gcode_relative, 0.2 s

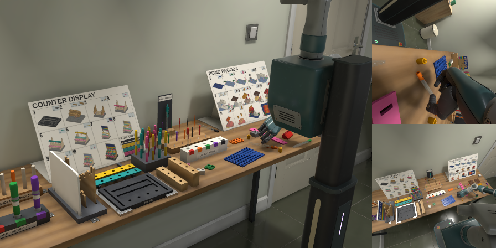R 401 -252 21, 51 27 -82, -49 87 -1, 11, tips 18 29 106, 17 65 108, 6 43 74, -10 40 66, -22 39 59. Base. Camera -707 1146 785, 71 -60 -37, -64 -77 4

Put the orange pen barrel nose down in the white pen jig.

G91 G1 X-0.4 Y4.3 Z-3.1 A0.2 B-0.5 C0.5 S10.9
